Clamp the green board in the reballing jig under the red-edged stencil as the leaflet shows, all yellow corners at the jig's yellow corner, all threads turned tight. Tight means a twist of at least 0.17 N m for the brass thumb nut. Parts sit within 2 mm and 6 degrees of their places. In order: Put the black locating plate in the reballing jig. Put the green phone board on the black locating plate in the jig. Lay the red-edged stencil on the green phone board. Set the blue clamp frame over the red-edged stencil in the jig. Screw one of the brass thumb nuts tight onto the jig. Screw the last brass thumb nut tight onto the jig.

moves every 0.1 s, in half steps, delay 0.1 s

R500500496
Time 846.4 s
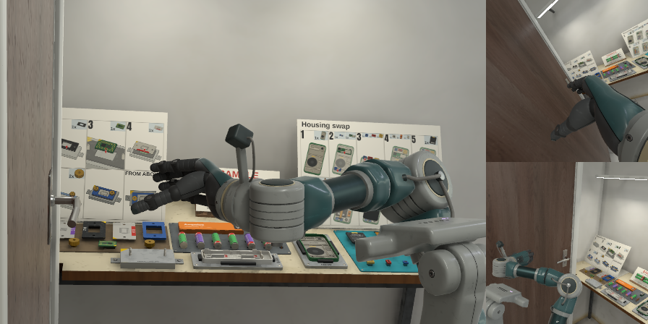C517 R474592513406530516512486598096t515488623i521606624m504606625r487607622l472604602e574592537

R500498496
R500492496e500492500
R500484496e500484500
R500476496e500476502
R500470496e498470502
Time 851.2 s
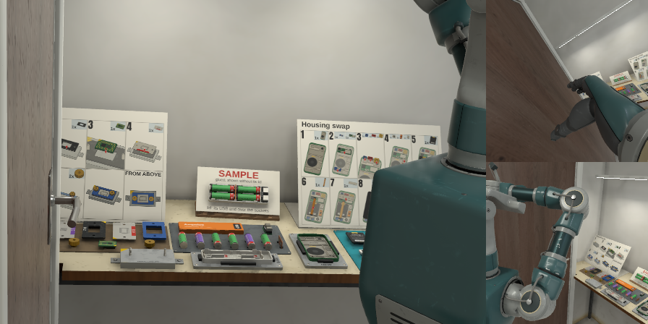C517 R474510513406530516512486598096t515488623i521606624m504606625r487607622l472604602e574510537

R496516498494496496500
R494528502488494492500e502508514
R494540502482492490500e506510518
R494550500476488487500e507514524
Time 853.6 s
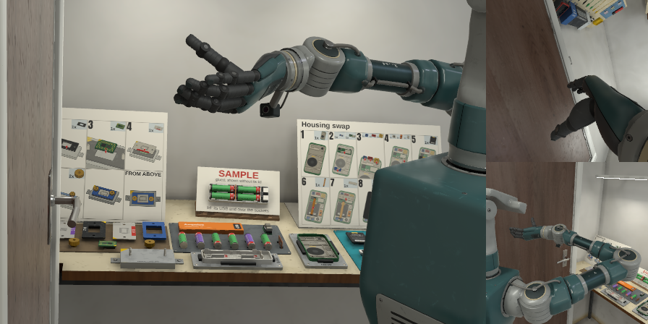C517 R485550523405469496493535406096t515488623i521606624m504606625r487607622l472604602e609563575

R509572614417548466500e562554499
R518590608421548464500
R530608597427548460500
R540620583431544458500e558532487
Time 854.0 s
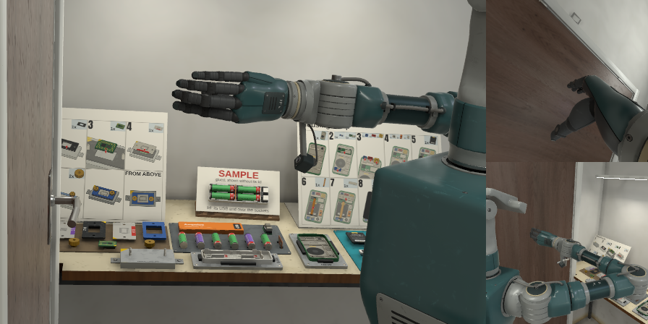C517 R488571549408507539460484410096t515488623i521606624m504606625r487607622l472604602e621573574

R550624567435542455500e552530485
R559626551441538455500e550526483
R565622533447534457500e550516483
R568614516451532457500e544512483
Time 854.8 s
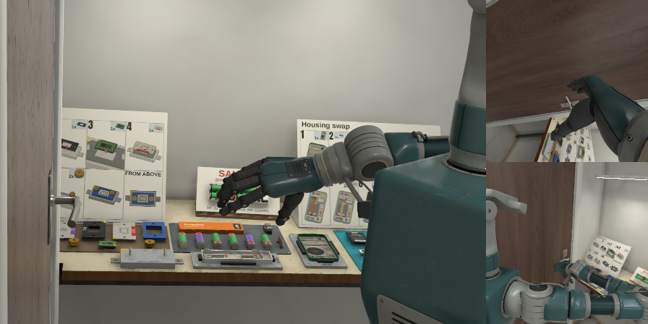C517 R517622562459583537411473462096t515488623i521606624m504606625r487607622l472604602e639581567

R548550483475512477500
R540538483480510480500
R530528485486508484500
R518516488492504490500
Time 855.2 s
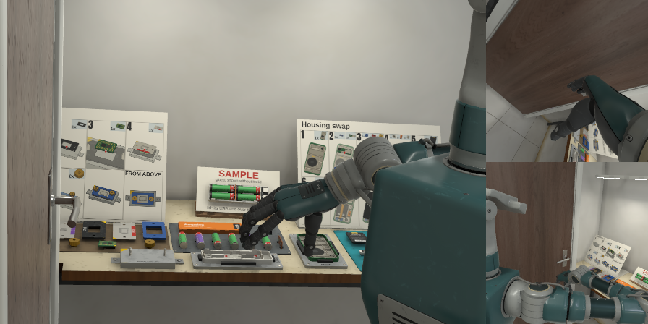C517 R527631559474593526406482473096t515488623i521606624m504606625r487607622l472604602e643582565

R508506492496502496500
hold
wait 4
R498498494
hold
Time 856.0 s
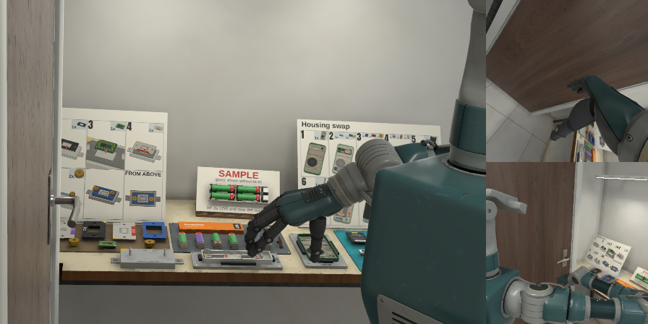C517 R528632558476594524405483474096t515488623i521606624m504606625r487607622l472604602e643582565

hold
hold
B502500499
B506501498
B511502495
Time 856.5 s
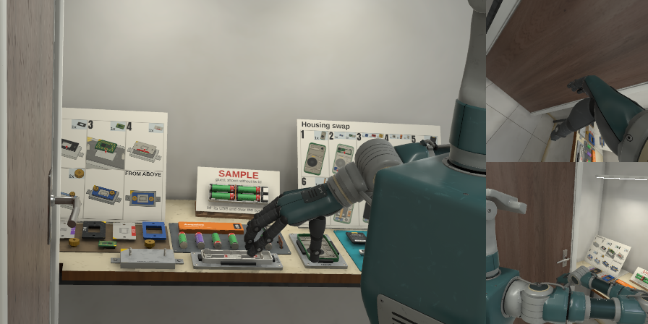C517 R528632558476594525405483474096t515488623i521606624m504606625r487607622l472604602e642582566

B517502492
B523503490
B529504488
B534505486
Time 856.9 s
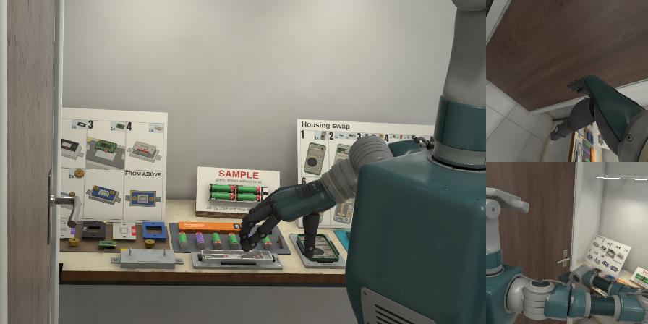C517 R524632565477594525404482477096t515488623i521606624m504606625r487607622l472604602e638582570

B538505483
B542505481
B546505480
B549506479
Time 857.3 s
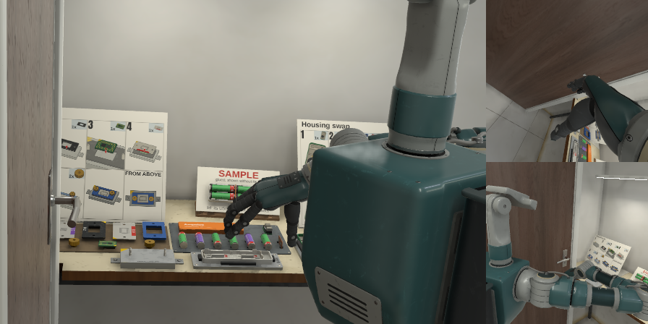C517 R517632578478594526403483482096t515488623i521606624m504606625r487607622l472604602e630582578

B552507477
B555507476
B557507476
B557507475
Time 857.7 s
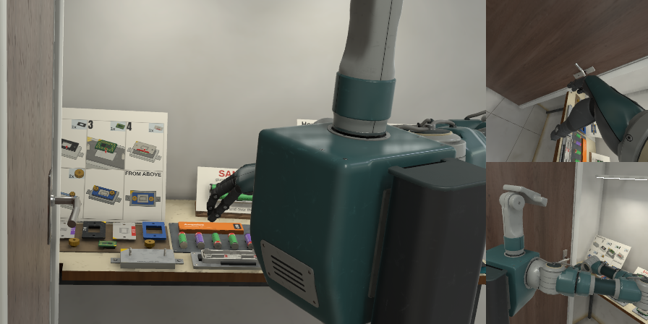C517 R508632597480594528402483488096t515488623i521606624m504606625r487607622l472604602e621582589

B558507474
B558507474
B557507475
B556506476
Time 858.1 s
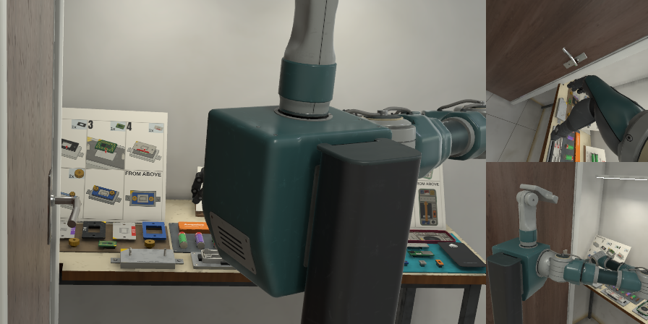C517 R500632619482594529402483496096t515488623i521606624m504606625r487607622l472604602e612582601

B554506477
B552506477
B549506478
B546506480
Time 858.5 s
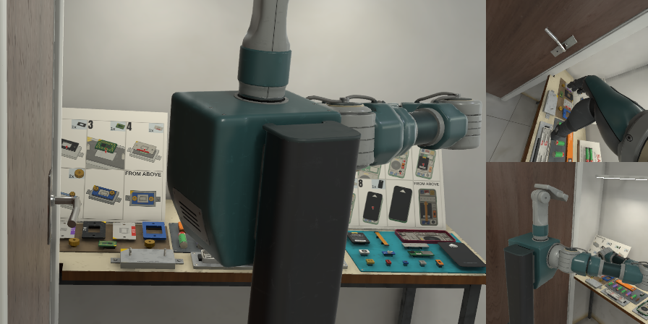C517 R494632639484594530402483503096t515488623i521606624m504606625r487607622l472604602e605582613

B542506482
B538505483
B533504485
B528504488
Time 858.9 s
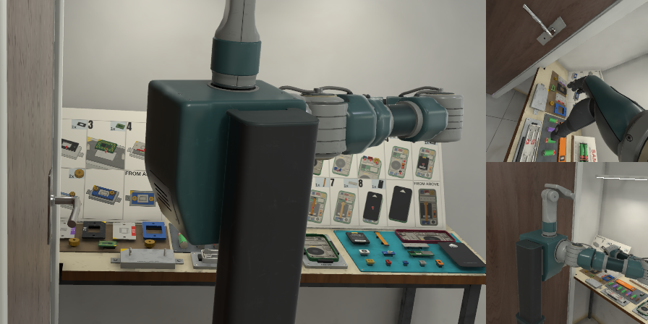C517 R490632655486594531402483508096t515488623i521606624m504606625r487607622l472604602e600582623

B523503490
B517502493
B512502495
hold
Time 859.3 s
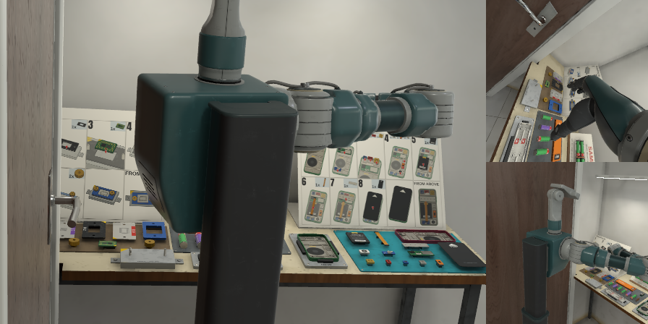C517 R489632663487594531402483511096t515488623i521606624m504606625r487607622l472604602e598582627

hold
hold
hold
hold
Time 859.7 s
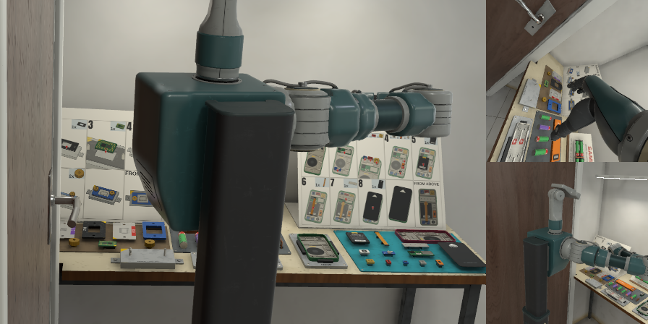C517 R489632663487594532402483511096t515488623i521606624m504606625r487607622l472604602e598582627

hold
hold
hold
hold
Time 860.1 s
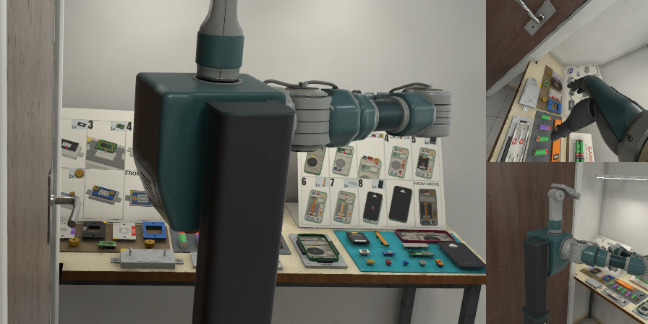C517 R489632663487594532402483511096t515488623i521606624m504606625r487607622l472604602e598582627

Rm500498500
Ri498500500m500481499r500489501l500498501
Ri496500500m500456485r500458494l502476507
Ri495500500m502445462r502437467l506446496
Rm502459456r503450448l507439468
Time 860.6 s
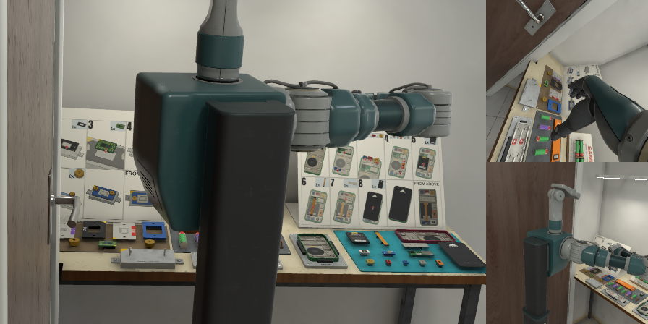C517 R489632663487594532402483511080t515488623i517606624m504561609r488562613l474577609e598582627

Ri498500500m502483469r502477457l505462455
Rl501490466
Rm500499494l500501484
Ri500499500m500500496r500501495
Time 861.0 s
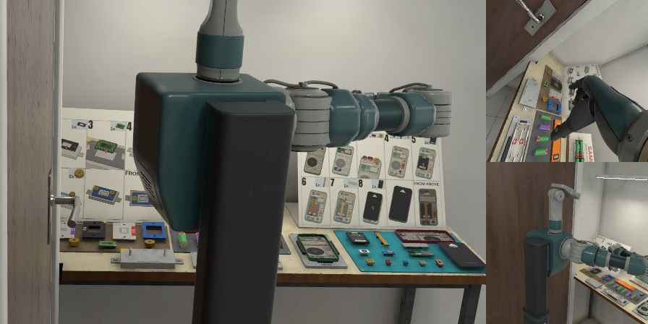C517 R489632663487594532402483511072t515488623i515605624m506544577r490539570l478539563e598582627

R490504502t500506501i500494501m500500497l501500496
R476512509t500511501i500489501
R458522519500498498500t500512501i500486501
R443532529500496496500t500513500i500487500
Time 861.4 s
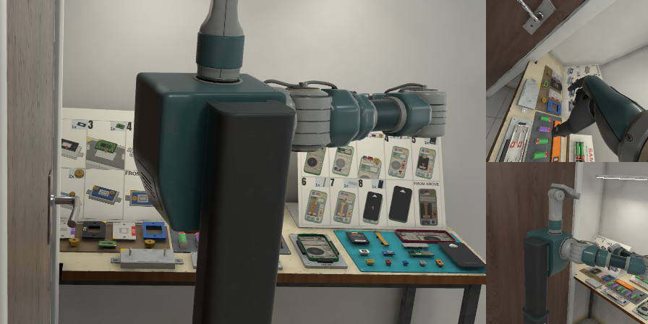C517 R484635666487594531402483511056t515498624i516594625m506544575r490540566l479539559e593583632

R427544538502492496500t500507500i500494500
R415554544504490494500t500506500i500496500
R409558546504488494500t500505500i500495500
R407560546502488492500t500510500i500489500m500500497r500500498l500500498e399520558
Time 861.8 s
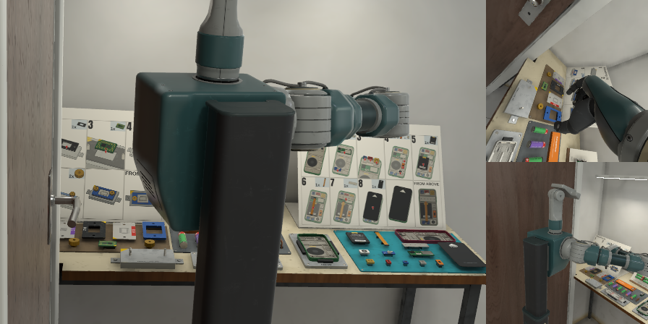C517 R467646676489594531401487503043t515507624i516585625m506544575r490540566l479539559e575589647

R407560546504488492500t500503500i500497500m500500499r500500499l500500501
R407558548504488494500t500499500i500504500r500500501l500500501
R409562546504488494500m500500502r500500501
R409562548504488494500m500500501
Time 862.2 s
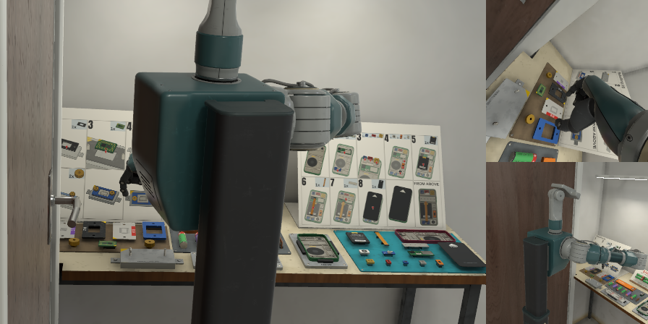C517 R447659686492595531400493494040t515509624i516584625m506544574r490540566l479539560e552594656

R409564548504488494500
R409564548506488494500
R421558540506490496500
R439546531504494498500
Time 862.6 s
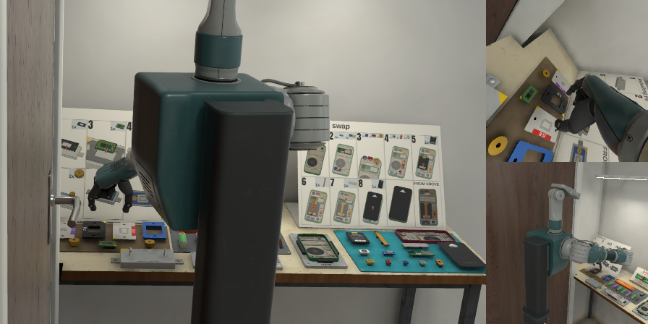C517 R428673696494594533401498486041t515509624i516585625m506544574r490540566l479539560e527602656

R460534521
R476522513502498500500
R488514506
hold
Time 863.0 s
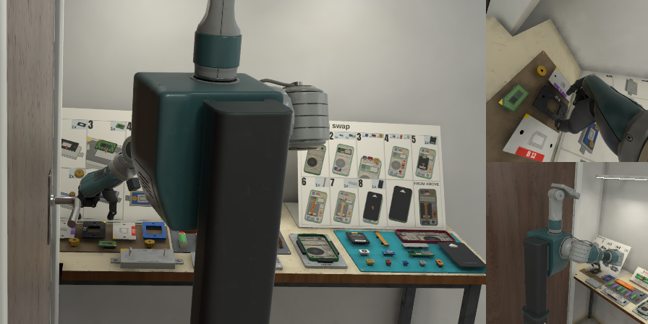C517 R422679700494594533401499484041t515509624i516585625m506544574r490540566l479539560e517607654

R498502498
hold
hold
hold
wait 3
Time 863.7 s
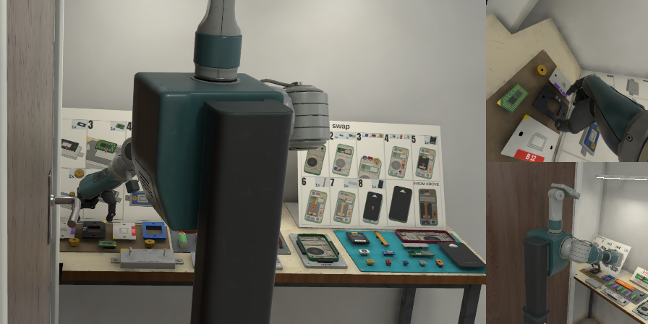C517 R421679700494594533401499484041t515509624i516585625m506544574r490540566l479539560e517608653

R502498496
hold
hold
hold
R500508494500502500500
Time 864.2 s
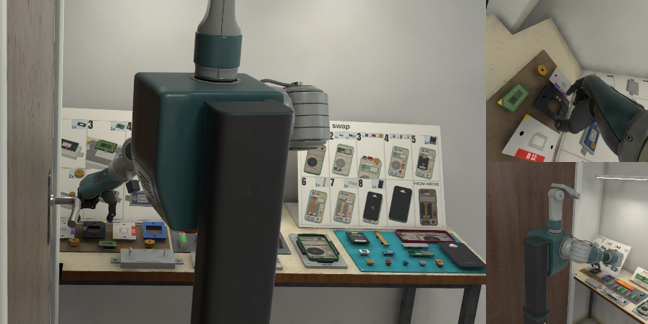C517 R422679700494594533401499484041t515509624i516585625m506544574r490540566l479539560e517608654

R502518490
R502524490
R500524494
R498520496
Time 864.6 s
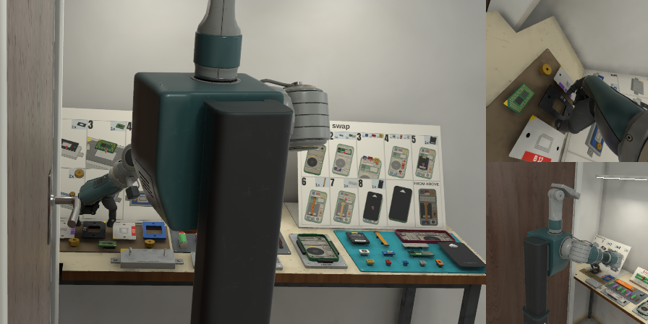C517 R422684699494594533401499485041t515509624i516585625m506544574r490540566l479539560e516610652

R498514496
R500508496
R500504496
hold
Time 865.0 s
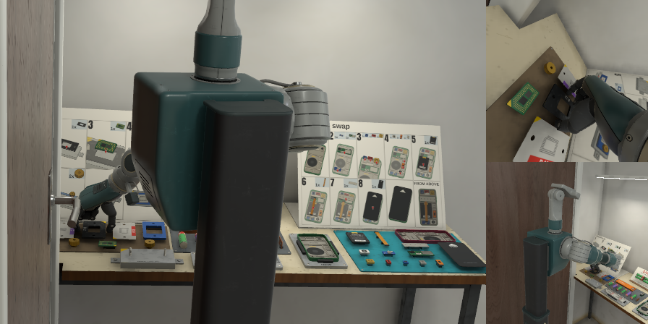C517 R422687699494594533401499485041t515509624i516585625m506544574r490540566l479539560e515612652

hold
Rt500503500i500496500
Rt500506500i500494500
hold
Ri499495500
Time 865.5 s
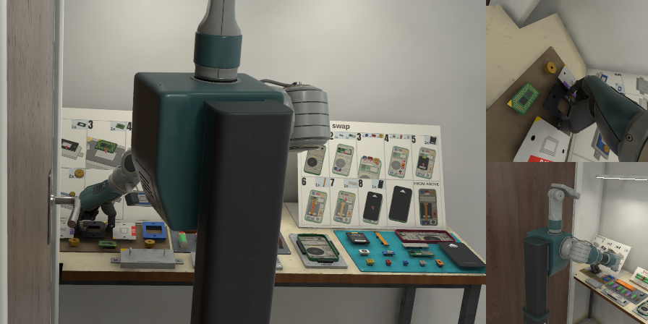C517 R422687699494594533401499485036t515512624i515581625m506544574r490540566l479539560e515612652

Rt501500500i500499500
Rt501506500i501493500m500500499r500500499l500500499
Rt501513499i501486499m500500497r500500497l501500497
Rt501518498i501483498
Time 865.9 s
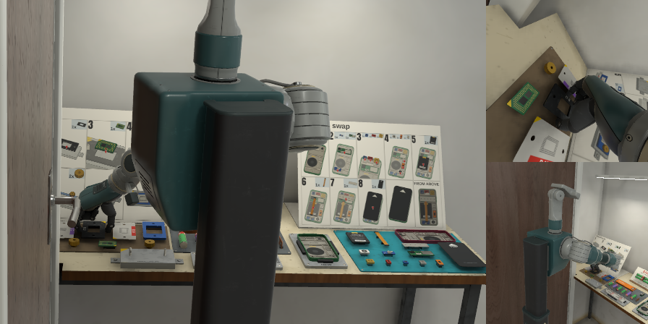C517 R422687699494594533401499485034t515512624i515579625m506544573r490540565l479539559e515612652

Rm500500497r500500497l501500497
R500494498t501520497i502482497m500500497r500500497l501500497e498492502
R500486496m500500497
R502474494m500500497r500500497l500500498
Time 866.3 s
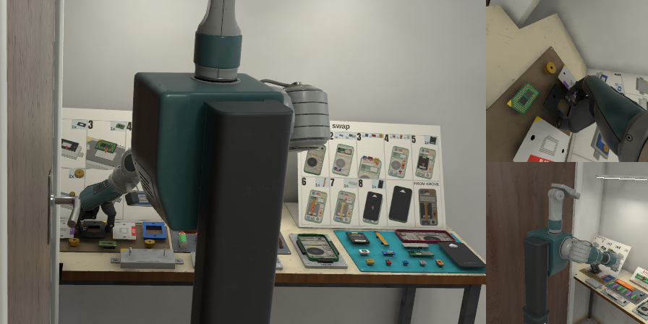C517 R422685699494594533401499485033t515513624i515578626m506544569r490540561l479539555e516610652

R508468488500498500500m500500497l500500498
R521466474500490500500m500500497r500501497l500500498
R535472457500478500500
R543480451500456500500m500500497r500501498l500501498
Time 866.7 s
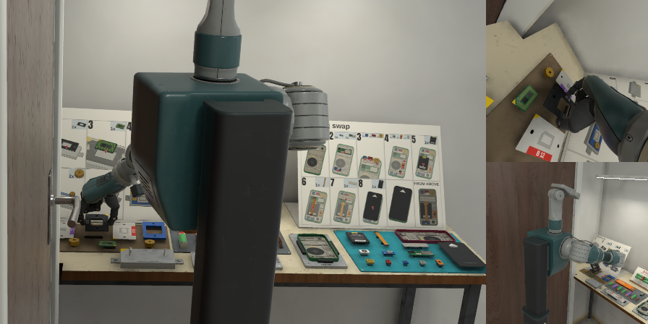C517 R426679694491594533403499477033t515513624i515578626m506544566r490541558l479539553e525607655

R543486451500438500500
R543492449498424500500
R543492447498416500500m500501499r499501499l500501499e510514494
R547496445498412500500e496506498
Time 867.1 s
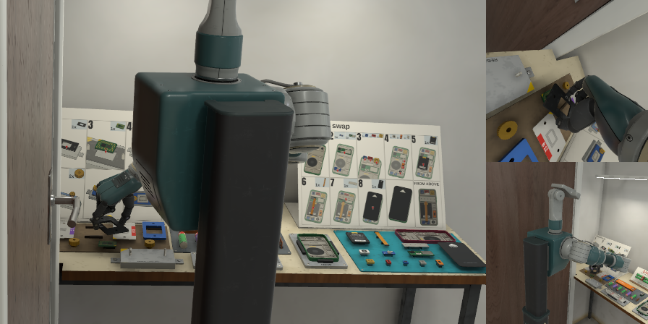C517 R436677684476594525427500431033t515513624i515578626m506544563r490541557l478541551e532610654

R549496445498412500500e488502498
R549498445498412500500r500502499l500501500e478500500
R547498447498412500500e472496501
R541500451498422500500e472496501
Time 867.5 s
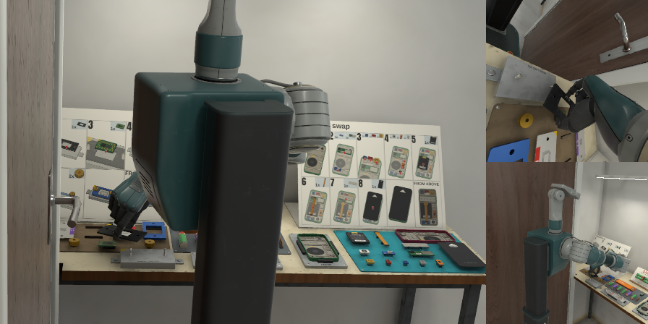C517 R446677672466594506483500401034t515513624i515578626m506545563r490543556l478542551e530610654

R533502457498438500500e478498500
R527504465498460498500
R519506472500482498500
R514506482500494498500
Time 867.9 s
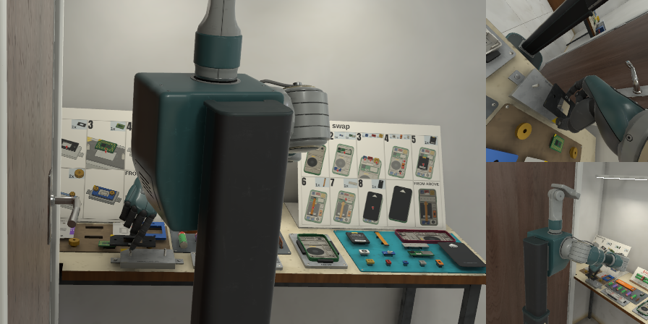C517 R452678664466594495515499401034t515513624i515578626m506545563r490543556l478542551e529610654

R506504488
R500500494
hold
hold
hold
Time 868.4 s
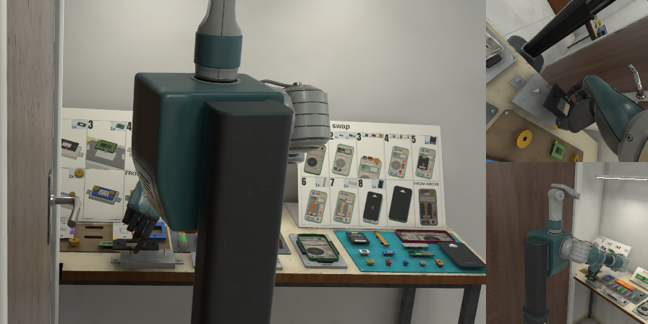C517 R453678663467594494515499401034t515513624i515578626m506545563r490543556l478542551e530610654

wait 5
R510500500
R520500504
R526502505
R526502505
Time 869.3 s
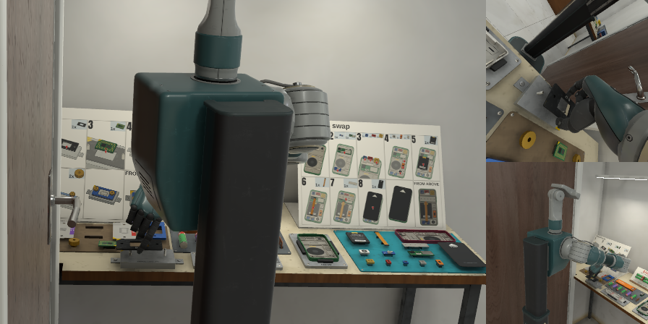C517 R457679664467594494515499401034t515513624i515578626m506545563r490543556l478542551e533610654

R520502504
R514504502
R506506500
R502508498
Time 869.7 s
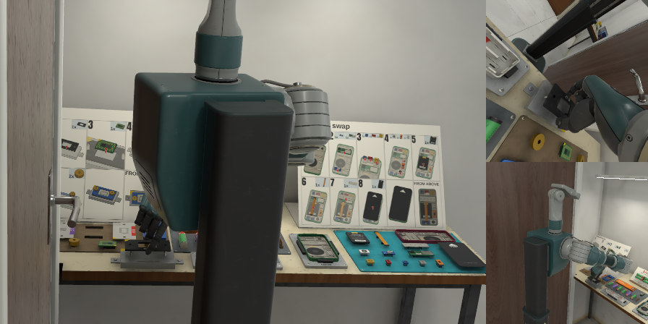C517 R460680665467594494515499401034t515513624i515578626m506545563r490543556l478542551e535611654

R500506498
R502504498
R500502500
R498502500
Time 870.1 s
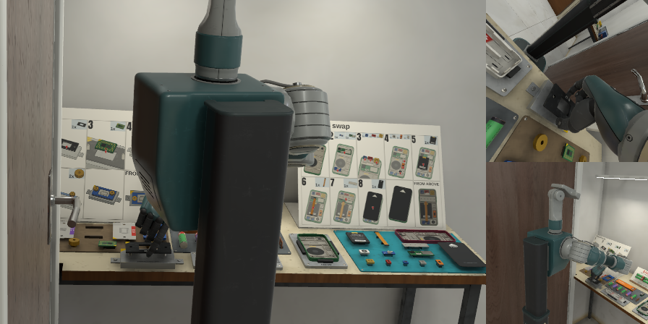C517 R460681666467594494515499401034t514513624i515579626m506545563r490543556l478542551e535611653

R496500498
R496500494
R498500494
R502500494
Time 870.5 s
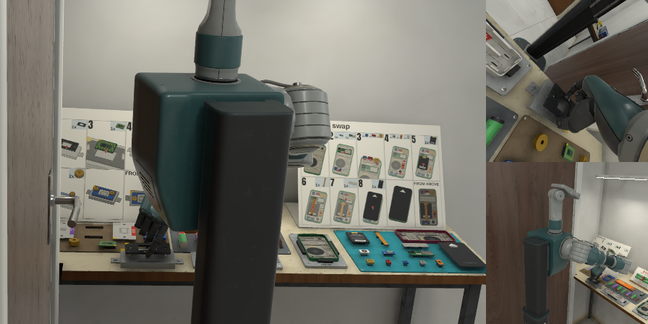C517 R460682665467594494515499401034t515513624i515579626m506545563r490543556l478542551e535611653

R502502496
R500502498
R500504498
R498506498
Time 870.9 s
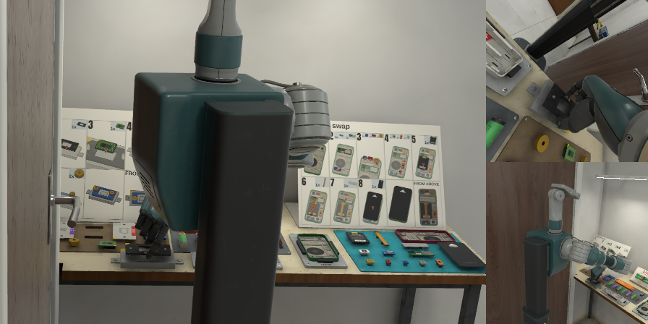C517 R460682665467594494515499401034t515513624i515578626m506545563r490543556l478542551e535612653

R498508498
R498508498
R500506498
R500506498
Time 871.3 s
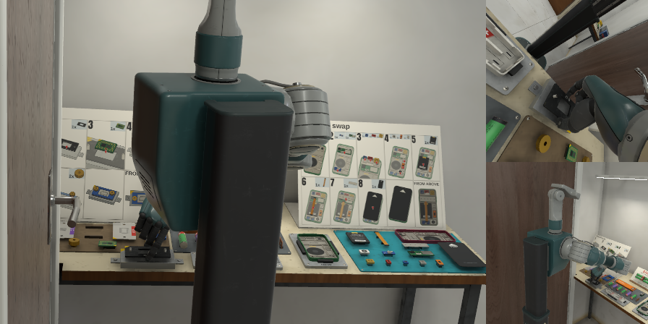C517 R460684665467594494515499401033t514513624i515579626m506545563r490543556l478542551e534612653

Re496498500
hold
hold
Rt501514499i501486498
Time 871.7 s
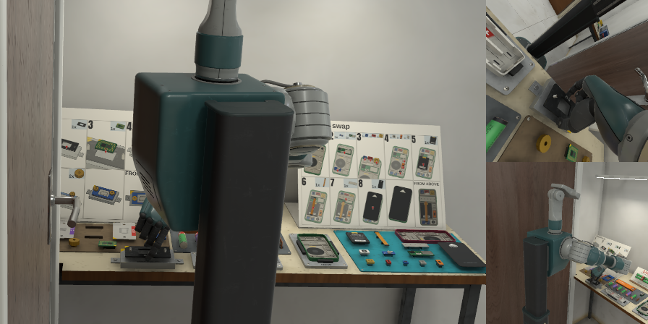C517 R460684666466594494515499401034t514514624i515579625m506545563r490543556l478542551e534612653

Rt500505500i500495500
Rt500499500i500501500
R500502496t500499500i500501500
R498498496t501498500i501502500
R500490496500500500500t500498500i500502500
R500478496t500495500i500506500m500500502r500499501l500499501
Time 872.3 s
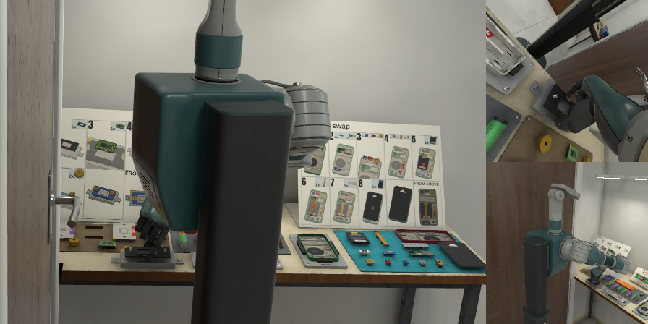C517 R460684666467594494515499401037t514511624i515581625m506545563r490543556l478542551e534612653

R500466496t500496500i500505500m500499506r500499502
R500464498t501498500m500498507r500498506l501498505
R498470498m500499507r500499504l501499503
R498482498m500500505r500499507l501499506
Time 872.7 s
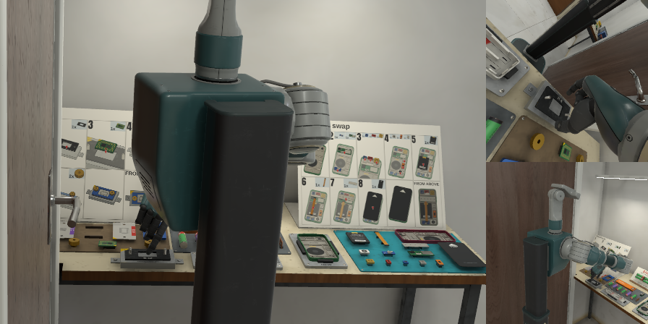C517 R460677665467594494515499401043t514507624i515586625m506543569r490541560l478540554e536609654

Rm500500504r500499505
Rr500499503l500499504
Rm500500501r500500502
Rr500500501
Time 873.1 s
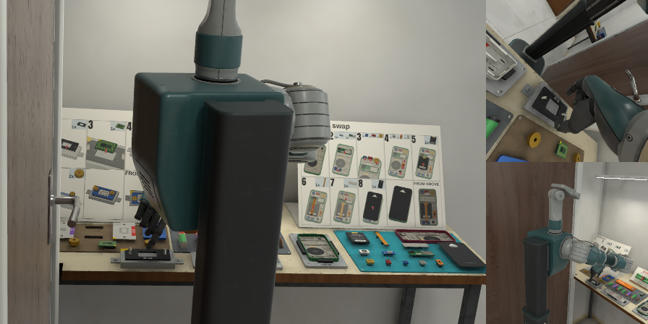C517 R460676666466594494515499401043t515507624i515586625m506543574r490540566l478539559e536609654

Rt500498500i500503500
Rt500492500i500509500
Rt500485500i500515499
Rt500484499i500515498
Rt500489498i500510498
Rl501500500
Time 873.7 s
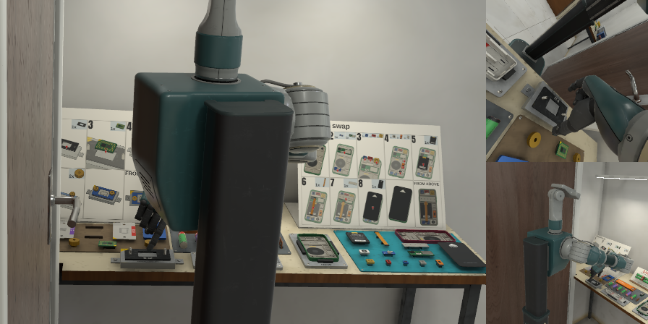C517 R460676666466594494515499401067t515491624i515603624m506543574r490540566l478539559e536609654

hold
hold
R490494500500508498500t500504501i500496501
R482488504500518498500t500512502i500487502e494492504
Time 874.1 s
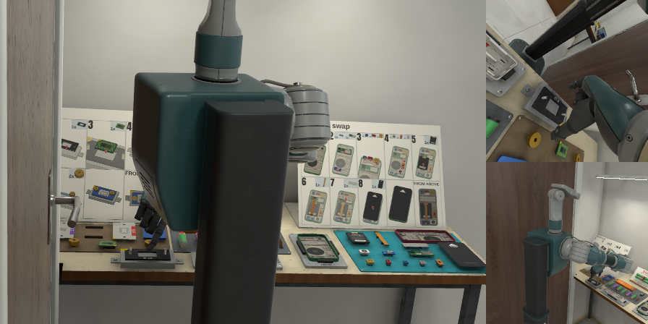C517 R460676666467594494515499401071t515488623i515605624m506543574r490540566l479539559e536609654

R480490506502534494500t500515501i500483497
R484496506502550490500t500514496i500486494
R482498504500566488500t500510491i500489486
R478498504498576488500t501511484i501489486e534498497
